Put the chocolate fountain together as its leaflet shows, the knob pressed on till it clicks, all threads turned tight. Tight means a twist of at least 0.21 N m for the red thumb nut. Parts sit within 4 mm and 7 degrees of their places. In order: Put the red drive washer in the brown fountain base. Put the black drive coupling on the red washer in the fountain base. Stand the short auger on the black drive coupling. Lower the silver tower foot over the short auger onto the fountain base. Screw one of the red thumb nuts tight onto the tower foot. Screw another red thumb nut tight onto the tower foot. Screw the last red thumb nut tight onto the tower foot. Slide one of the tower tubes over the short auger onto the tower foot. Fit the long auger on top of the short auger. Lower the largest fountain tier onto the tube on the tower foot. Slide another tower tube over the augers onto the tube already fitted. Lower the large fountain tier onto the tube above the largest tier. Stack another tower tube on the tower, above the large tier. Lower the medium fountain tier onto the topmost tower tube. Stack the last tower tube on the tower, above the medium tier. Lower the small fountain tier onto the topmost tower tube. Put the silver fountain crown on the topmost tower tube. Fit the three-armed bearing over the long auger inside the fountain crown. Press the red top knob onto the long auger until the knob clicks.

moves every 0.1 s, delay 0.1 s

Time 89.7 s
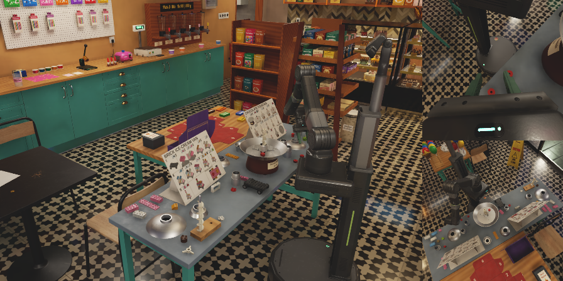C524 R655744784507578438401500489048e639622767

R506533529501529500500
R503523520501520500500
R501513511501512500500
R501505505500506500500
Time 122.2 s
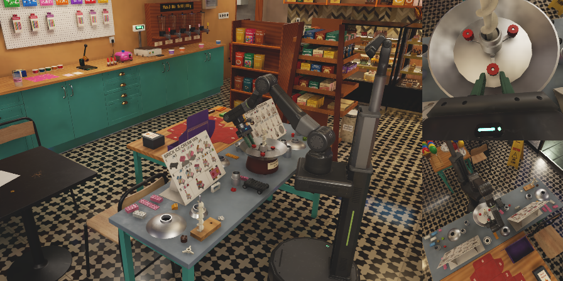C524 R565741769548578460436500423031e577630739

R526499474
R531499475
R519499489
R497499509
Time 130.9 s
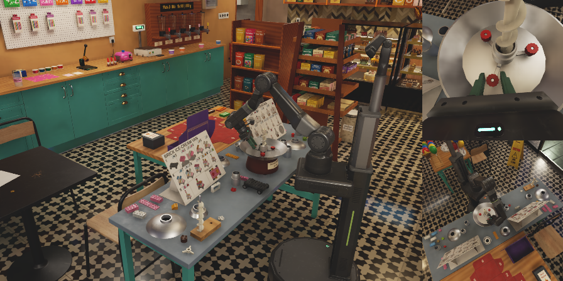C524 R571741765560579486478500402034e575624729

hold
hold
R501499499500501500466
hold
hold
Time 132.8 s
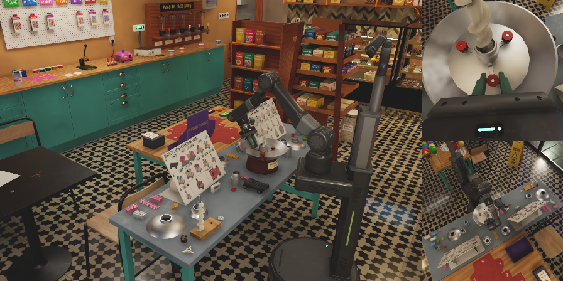C524 R570741764539579452423500437028e581626739

R499500499501525500500
R500499499501515500500
hold
hold
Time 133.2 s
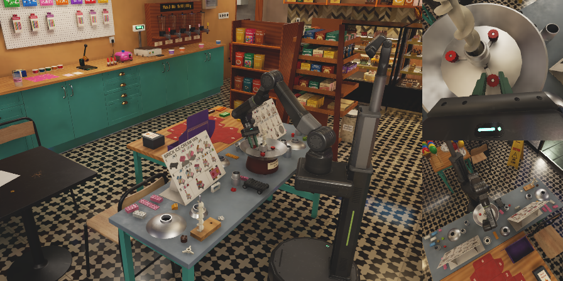C524 R570741763525579444409500459027e586625743

R501499500500502500510
R501499500500502500505
hold
hold
R499500500501499500500
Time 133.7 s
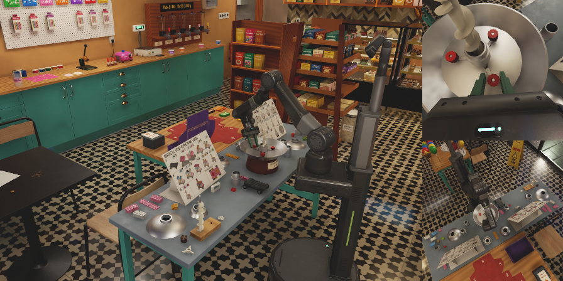C524 R570741764525579443408500460032e586625744

R495500503501488500500
R490499506500476500500
R488499508500470500500
R490499507500471501500
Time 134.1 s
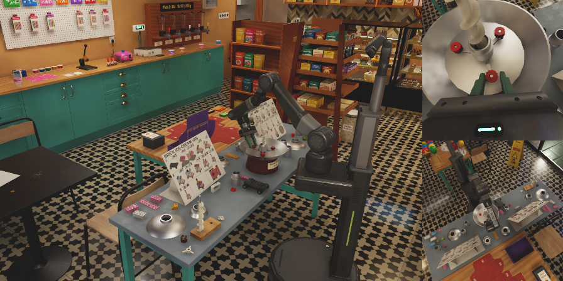C524 R568741766538578451420501439033e582627742

R508499491500482500500
R528499476
R528499480500499501500
R511499497
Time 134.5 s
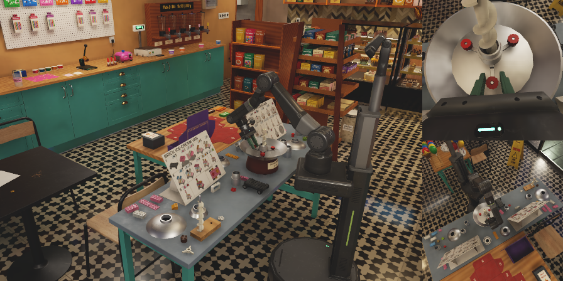C524 R573741762548579461436501423032e580625736

R486500517
R470500526
R474499519
R491499501
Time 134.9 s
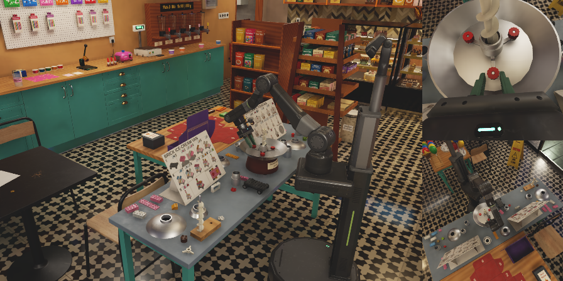C524 R566741769548579461436500423032e578629739

R516499481
R532499472
R527499481
R509499498
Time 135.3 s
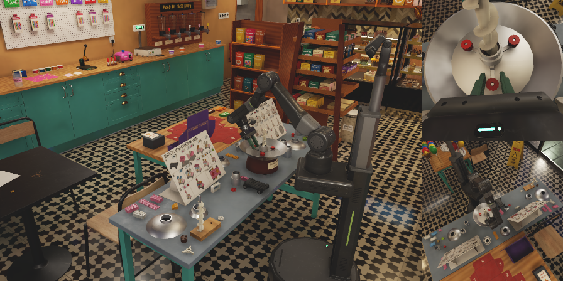C524 R574741761547579461436500423032e581623736

R485500517
R471500524500500500503
R485499511
R509499491500498500500
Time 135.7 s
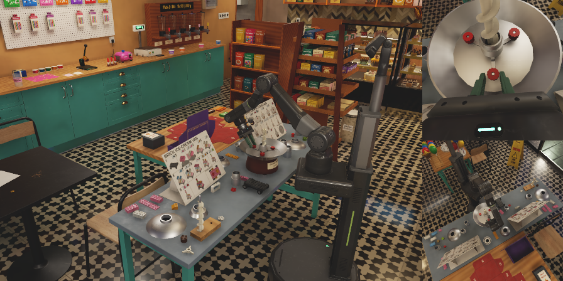C524 R567741768548579460436500423032e578628738

R515498487500487500500
R507499495501476500500
R501500500501470500500
R501499501500471500500
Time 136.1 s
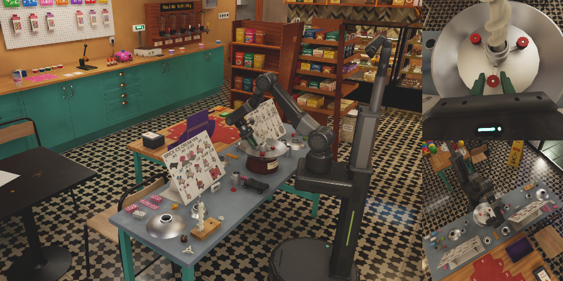C524 R571741765556579474457500410035e577625734

R501499501500482500500
hold
hold
hold
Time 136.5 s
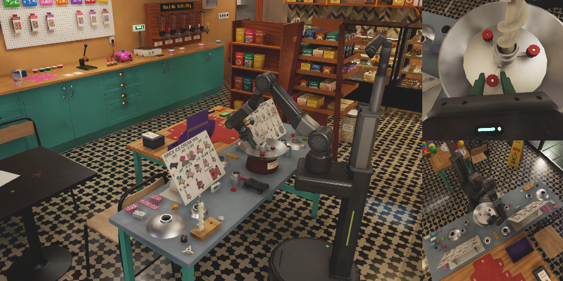C524 R571741766560579487478500402035e575624729

hold
R500499500500500500465
hold
hold
hold
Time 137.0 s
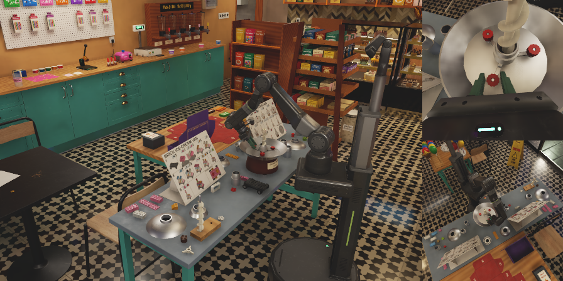C524 R571741766560579486478500402027e575624729

hold
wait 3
R500499498500510500500
R500499497500520500500
R500499497500524500500
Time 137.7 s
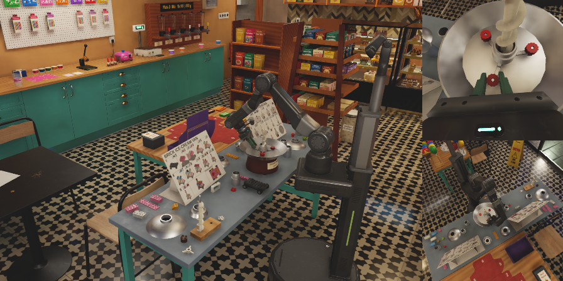C524 R571741765559578481469500405027e575625730

R500499497500525500500
R500499497501525500500
R499499498501524500500
R499499498501523501500
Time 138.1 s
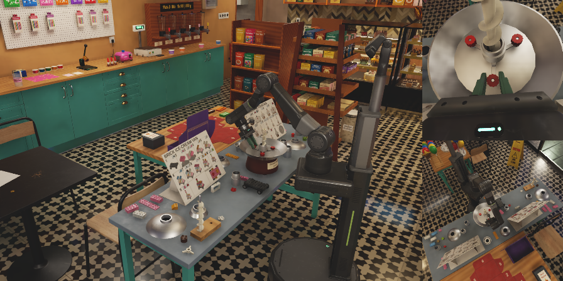C524 R570741764547578460435500424027e579626737

R499499498500523500500
R499499499500516500500
hold
R500499500
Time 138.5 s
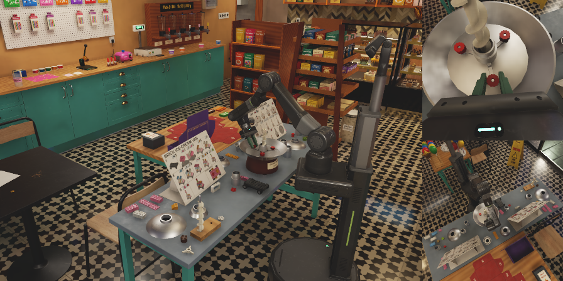C524 R570741764538578451421500438027e582626740

hold
R500499500501502500510
R500499500501502500507
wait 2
R501499499500499500500
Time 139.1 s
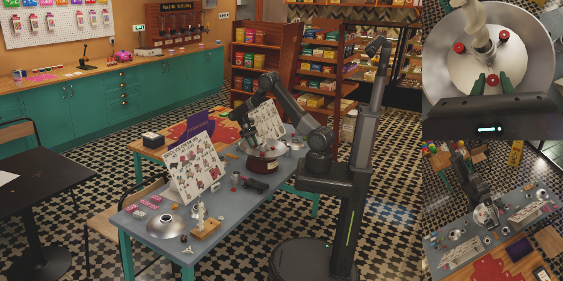C524 R570741764538579451421500439034e582626740

R502500499500487500500
R502500500500475500500
R502499500500471500500
R502499501500470500500
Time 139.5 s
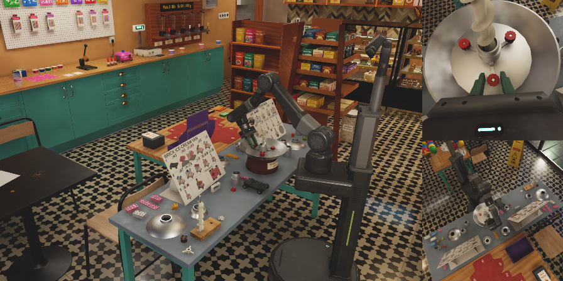C524 R570741765549579462438500422034e578626736

R502499502500469500500
R501499501500471500500
R501499500501483500500
hold
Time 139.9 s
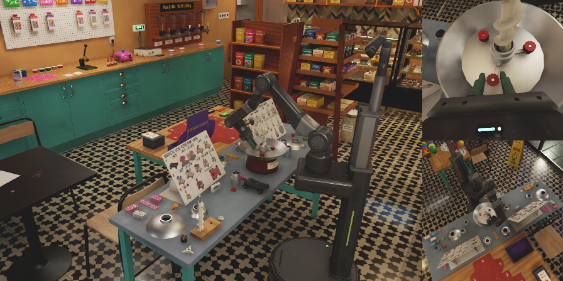C524 R571741765560578485476500403034e575624729

R501500500500499500500
hold
hold
R501499499500501501466
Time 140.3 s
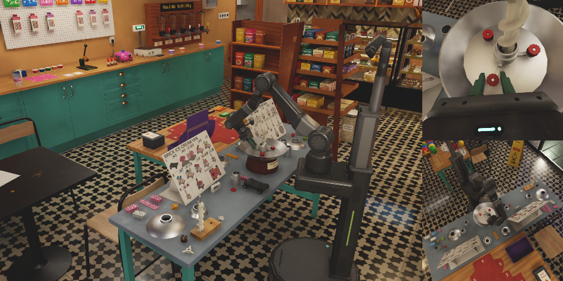C524 R571741766561578487478500402034e575625729

hold
R501499499500500500500
hold
hold
